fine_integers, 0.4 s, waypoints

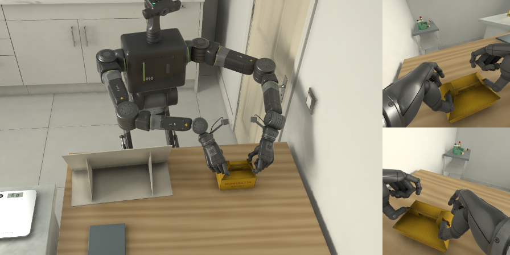R 602 173 102, 14 49 -86, 98 -17 7, 30, tips 15 16 107, 16 78 107, 6 44 74, -9 40 66, -21 39 60. L 617 272 105, -2 -50 -87, -98 17 -7, 30, tips 15 -16 107, 16 -78 108, 6 -43 74, -10 -40 66, -21 -39 59. Base. Camera 1678 -385 1466, -68 24 -69, 29 95 5
60209,17259,10172,-21100,-18169,-6353,3020,1527,1576,10707,1619,7834,10746,603,4358,7430,-948,4010,6556,-2135,3860,5974,61713,27151,10470,17438,-21103,5416,2999,1507,-1586,10688,1619,-7832,10759,607,-4339,7450,-967,-4000,6561,-2123,-3926,5918,0,0,0

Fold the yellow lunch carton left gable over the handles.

60202,17426,10042,-21150,-18158,-6390,3111,1711,1496,10700,1620,7846,10750,604,4360,7441,-954,4015,6512,-2117,3858,5980,61625,26251,9911,17534,-21065,5539,2992,1702,-1471,10793,1621,-7828,10764,609,-4340,7460,-971,-4101,6482,-2102,-3919,5922,-11,-21,4
